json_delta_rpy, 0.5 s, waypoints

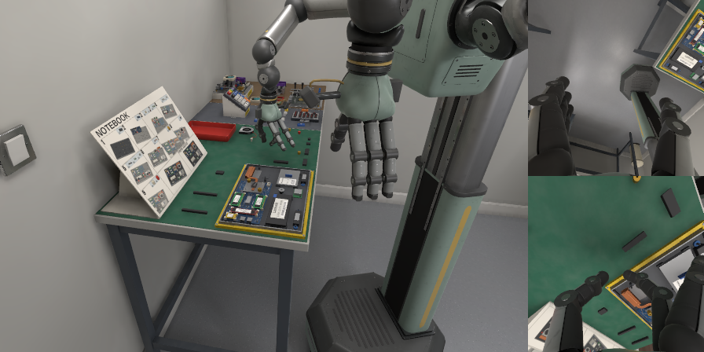R 414 -304 91, 0 1 -100, -57 82 0, 21, tips 0 -20 145, 23 102 129, 0 18 146, -23 101 130. L 397 361 359, 0 0 -100, 1 -100 0, 126, tips 0 76 145, 23 -74 147, 0 -74 147, -23 -74 147. Base. Camera 615 798 620, -14 -84 -52, -99 17 0

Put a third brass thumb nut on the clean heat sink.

{"right": {"position": {"x": -95.8, "y": -171.0, "z": -0.5}, "rotation": {"roll": -0.1, "pitch": 0.1, "yaw": 12.7}, "grip": 0.17, "thumb": {"thumb_x": 0.0, "thumb_y": -0.2, "thumb_z": 0.0}, "index": {"index_x": 0.0, "index_y": 0.0, "index_z": 0.1}, "middle": {"middle_x": 0.0, "middle_y": 0.1, "middle_z": 0.0}, "ring": {"ring_x": 0.0, "ring_y": 1.2, "ring_z": -0.8}}, "left": {"position": {"x": -0.2, "y": -0.9, "z": 0.4}}, "base": {"forward": 0.0, "left": 0.1, "turn_left": 0.0}}
